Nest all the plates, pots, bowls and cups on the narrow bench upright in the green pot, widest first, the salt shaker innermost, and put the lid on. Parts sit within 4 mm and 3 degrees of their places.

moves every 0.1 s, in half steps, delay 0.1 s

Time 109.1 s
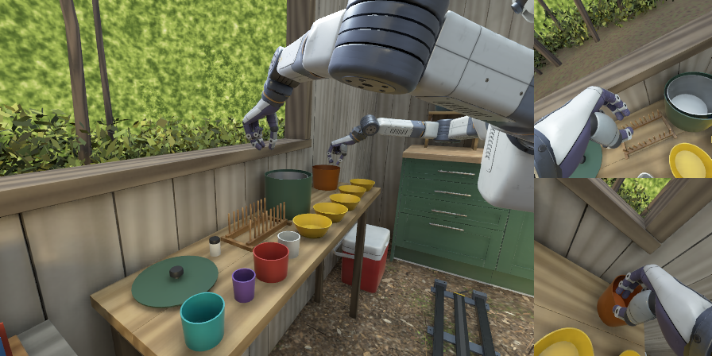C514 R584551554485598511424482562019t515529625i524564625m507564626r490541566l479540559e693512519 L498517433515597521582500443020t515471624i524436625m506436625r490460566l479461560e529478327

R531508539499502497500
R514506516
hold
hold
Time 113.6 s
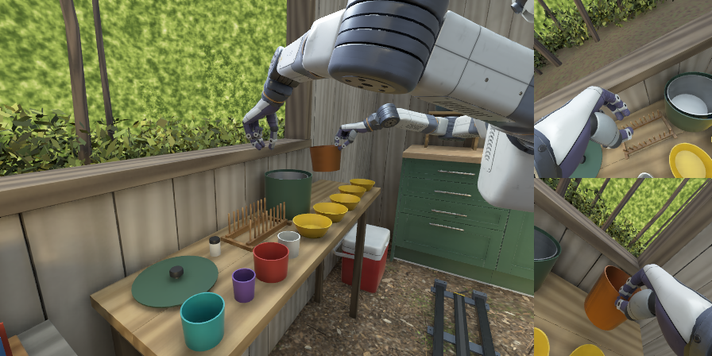C514 R576527521465590524425457550000t516541623i519554625m507552625r490543556l478542551e689511520 L498517433515597521582500443020t515471624i524436625m506436625r490460566l479461560e529478327

R448452427500494500500
R446454426500494500500i498483492
R446458426i496488494m497481488e402492502
R442464429502496501500e404488497
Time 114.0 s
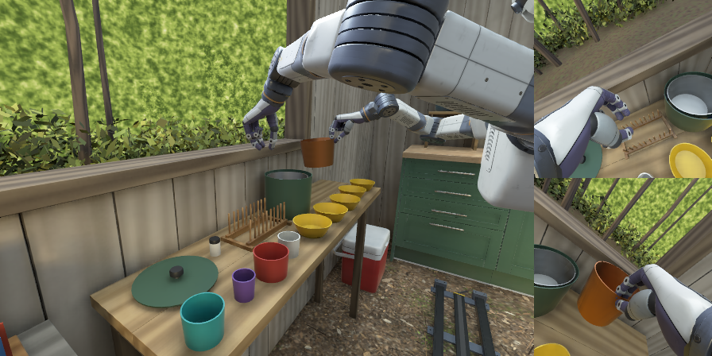C514 R566518506464591522423458547000t513541623i521553625m507554627r490543556l478542551e670511521 L498517433515597521582500443020t515471624i524436625m506436625r490460566l479461560e529478327

R438472429501496503500i499484493e401490491
R434482432t500527486i497486494m497480487e400494484
R433492433500498500500i496488495e401496477
R428498435e404498472
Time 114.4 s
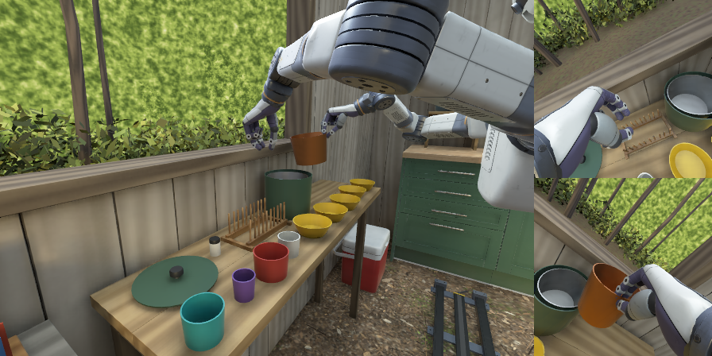C514 R553513492463590521422457546000t513541623i526552625m507554627r490543556l478542551e649510518 L498517433515597521582500443020t515471624i524436625m506436625r490460566l479461560e529478327

R427508437t502528486i496489495m497479486e406504464
R426512439e412504461
R431514443e425502463
R448512457
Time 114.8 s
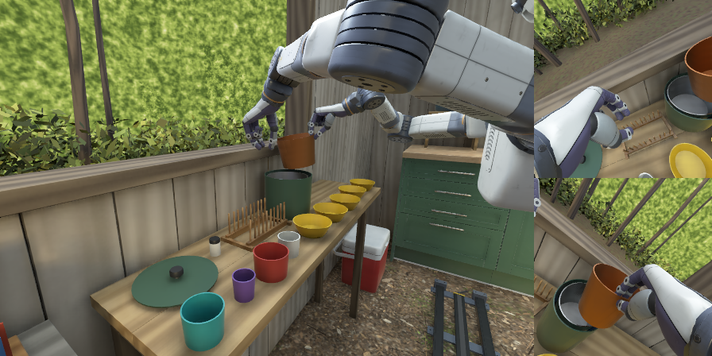C514 R538515479464591521422458546000t513541623i525552625m506554627r490543556l478542551e632510510 L498517433515597521582500443020t515471624i524436625m506436625r490460566l479461560e529478327

R467508472
R486502488
Rt503527487
hold
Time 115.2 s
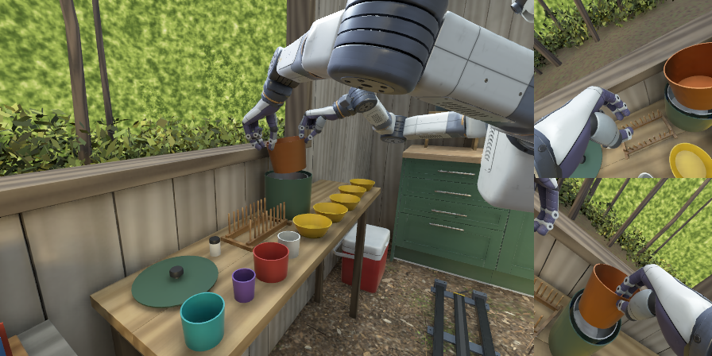C514 R532516474464591521422458546000t513541623i525552625m506554627r490543556l478542551e627510507 L498517433515597521582500443020t515471624i524436625m506436625r490460566l479461560e529478327

hold
Rt504527487i495488494
R502502501501500503500
R503506504503500504500
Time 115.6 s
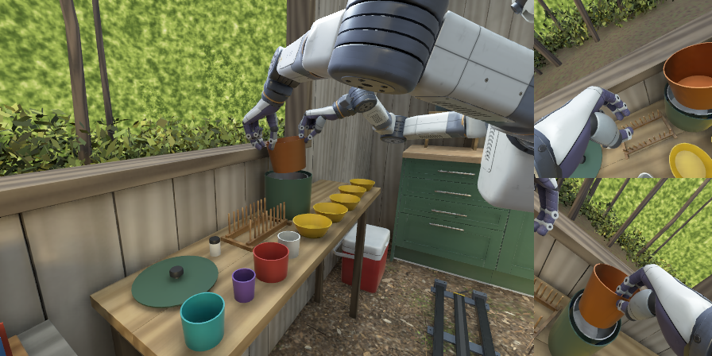C514 R532517474463590521422457545000t513541623i522554625m506554626r490543556l478542551e627511507 L498517433515597521582500443020t515471624i524436625m506436625r490460566l479461560e529478327

R505514507503500506500i498484493
R508524511506500510500
R511532513507500513500
R510538515507500513500i494489495m498479486
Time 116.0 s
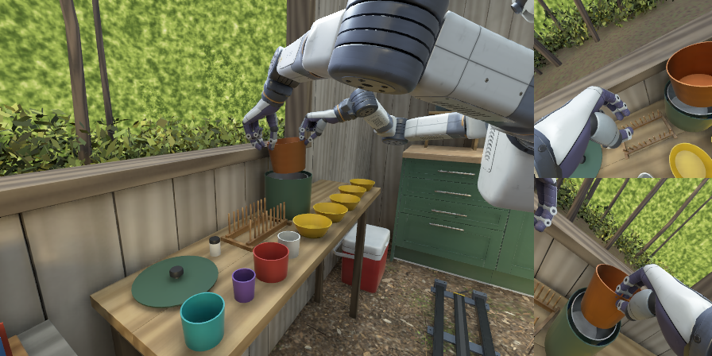C514 R533520476459588524424452544000t514540624i527551625m506554626r490543556l478542551e631515509 L498517433515597521582500443020t515471624i524436625m506436625r490460566l479461560e529478327

R508546511506500510500t504529486i494491496
R505556507e522528505
R501562503t505528487i496487494e516530499
R499562502e513528498
